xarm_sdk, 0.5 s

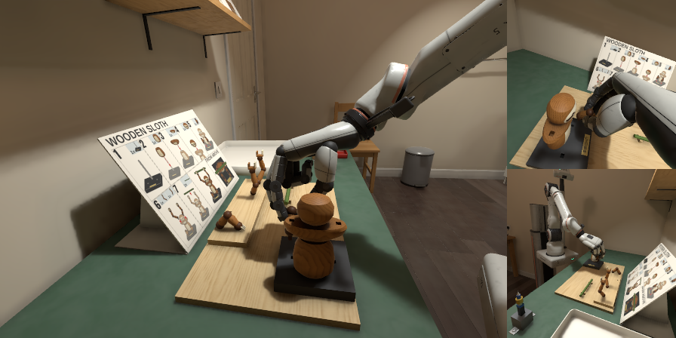R 502 92 111, 7 36 -93, 94 28 18, 9, tips 22 50 175, 32 81 177, 8 81 177, -15 61 79, -32 60 72. Camera 315 462 360, 55 -75 -35, -82 -57 -6
arm.set_servo_cartesian([502.3, 91.7, 111.4, 169.2, -19.0, 110.0])
arm.set_gripper_position(58)
arm.move_thumb(22.3, 50.5, 175.4)
arm.move_index(32.2, 80.7, 177.5)
arm.move_middle(7.8, 81.5, 177.1)
arm.move_ring(-14.6, 61.1, 78.9)
arm.move_little(-31.5, 59.7, 71.6)

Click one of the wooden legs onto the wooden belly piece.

arm.set_servo_cartesian([493.2, 94.7, 87.7, 169.2, -19.4, 116.1])
arm.set_gripper_position(0)
arm.move_thumb(25.8, 87.9, 158.6)
arm.move_index(29.3, 61.6, 169.6)
arm.move_middle(7.3, 62.8, 167.4)
arm.move_ring(-14.6, 61.0, 78.7)
arm.move_little(-30.9, 59.7, 71.8)
